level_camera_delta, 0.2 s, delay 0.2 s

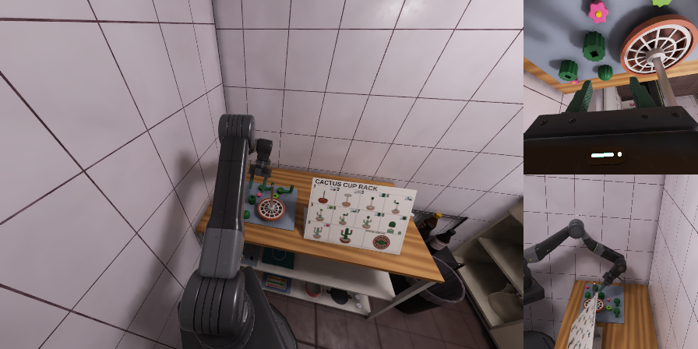R -27 656 657, -20 85 -49, 93 0 -38, 60. Camera 1542, 0 65 76, 100 0 0

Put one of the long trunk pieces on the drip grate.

R411514486500481500500
